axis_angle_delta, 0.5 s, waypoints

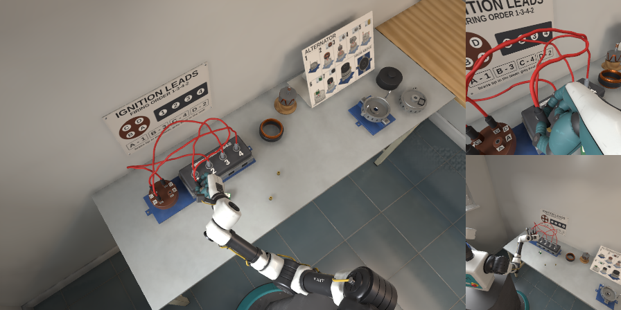R 608 -293 207, 69 13 -71, 25 -97 6, 1, tips 19 34 106, 19 54 108, 7 45 63, -10 43 56, -22 42 50. Base. Camera 280 16 1374, 21 -37 -90, -87 -48 -1

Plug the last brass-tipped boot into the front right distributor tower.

position: 9.6 5.8 -3.6; rotation: 0.56 -0.80 0.21 9.8; gripper: 0.0; thumb: -0.1 1.4 -0.9; index: 0.4 -1.9 -1.4; middle: 0.0 0.0 0.0; ring: 0.0 0.0 -0.1; little: 0.0 0.0 0.0
base: 0.0 0.0 0.0
